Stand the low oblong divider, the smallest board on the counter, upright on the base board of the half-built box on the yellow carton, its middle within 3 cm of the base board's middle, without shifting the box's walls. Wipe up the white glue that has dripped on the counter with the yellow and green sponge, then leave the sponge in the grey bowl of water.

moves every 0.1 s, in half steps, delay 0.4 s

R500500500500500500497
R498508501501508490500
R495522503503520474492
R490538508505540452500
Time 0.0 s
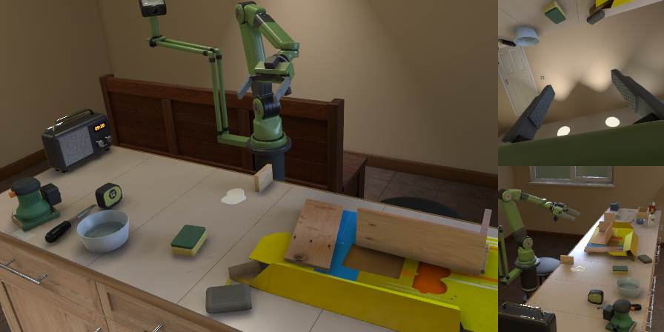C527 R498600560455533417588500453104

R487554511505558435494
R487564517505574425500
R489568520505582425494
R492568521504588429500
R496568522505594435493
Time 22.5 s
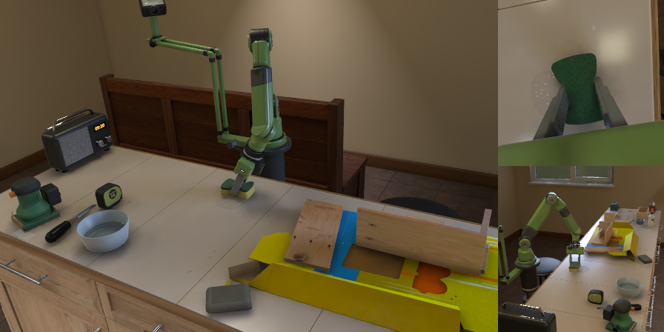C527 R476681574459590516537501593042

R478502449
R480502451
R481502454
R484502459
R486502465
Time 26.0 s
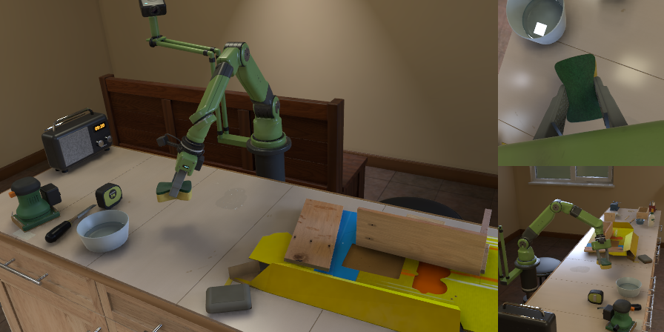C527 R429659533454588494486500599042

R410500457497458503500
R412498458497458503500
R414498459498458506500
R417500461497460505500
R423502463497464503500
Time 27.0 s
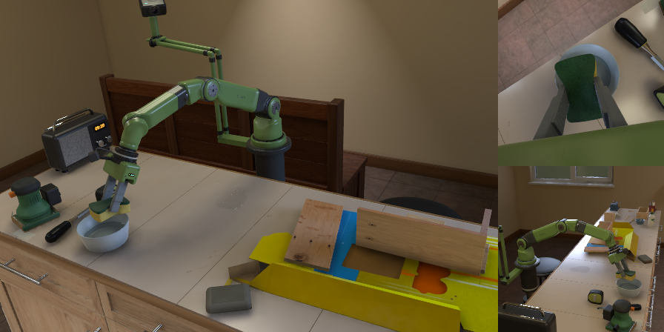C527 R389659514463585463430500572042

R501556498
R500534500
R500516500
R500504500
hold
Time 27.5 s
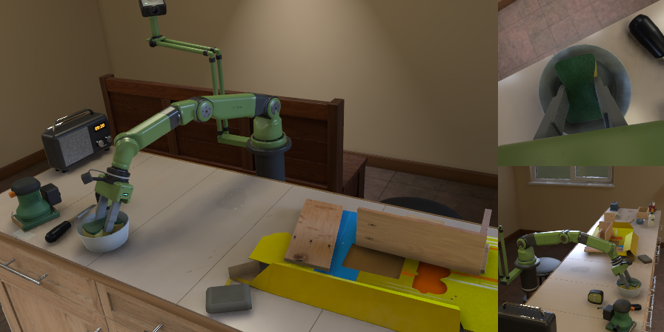C527 R385674512465585460426500567042

hold
R500498500500500500530
hold
hold
R500500500
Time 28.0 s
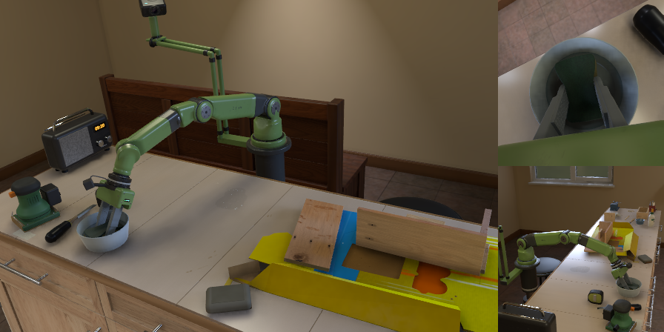C527 R385677512465585460426500567042

hold
hold
R500496500
R503474503
R506446508500500500503
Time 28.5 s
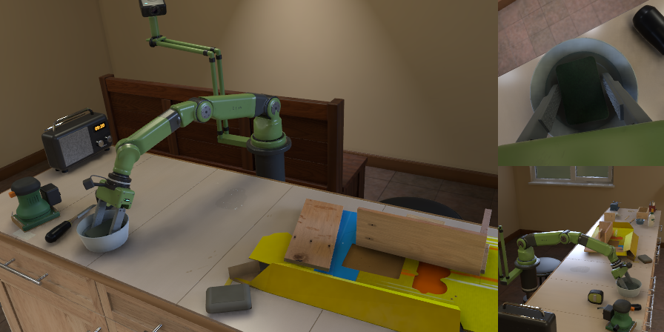C527 R385676512465585460426500567072

R516420517
R525408529500500500509
R538408543
R546420552502500501503
R543440549
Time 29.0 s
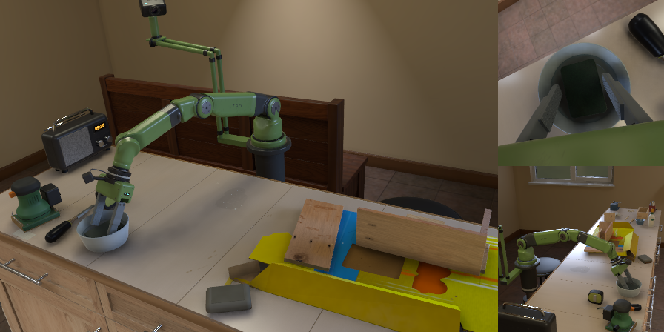C527 R387668514464585460426500567075

R534460536
R518480519501500498500
hold
hold
hold
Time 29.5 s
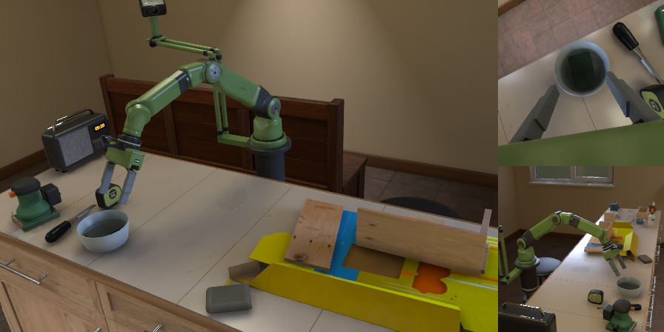C527 R396651524464585461426499567085

hold
hold
hold
hold
hold
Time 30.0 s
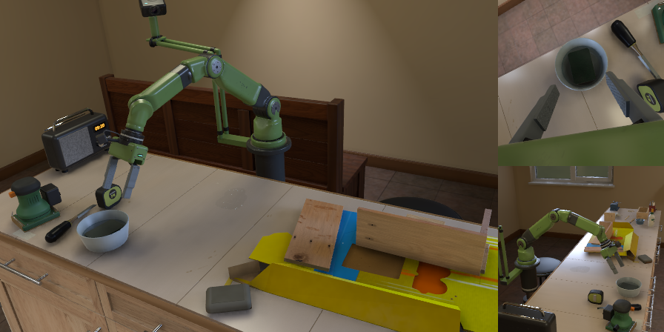C527 R397650525465585461426500567085

hold
hold
hold
hold
hold
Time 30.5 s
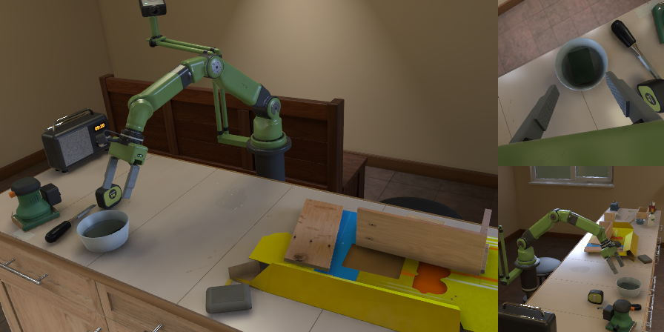C527 R397650525465585461425500567085

hold
hold
hold
hold
hold
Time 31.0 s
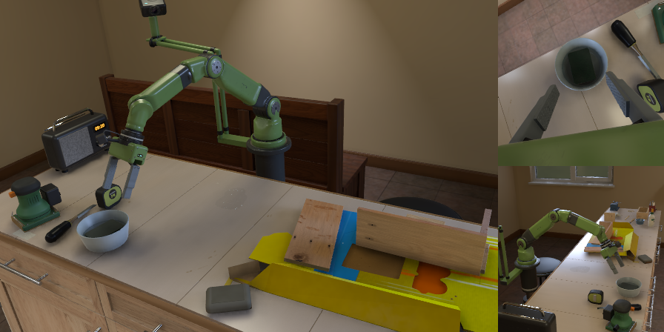C527 R397650525465585461425500567085

hold
hold
hold
hold
hold
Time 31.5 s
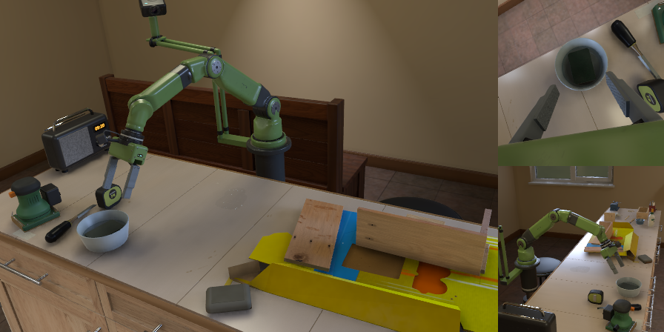C527 R397650525465585461425500567085

hold
hold
hold
hold
hold
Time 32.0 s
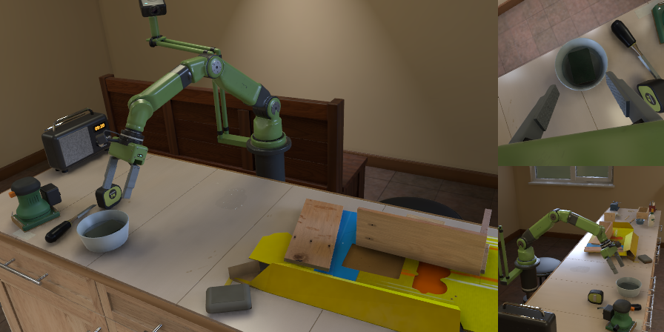C527 R397650525465585461425500567085

hold
hold
hold
hold
hold
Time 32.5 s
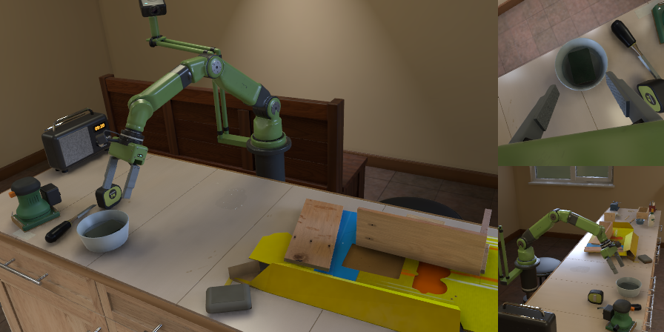C527 R397650525465585461425500567085

done
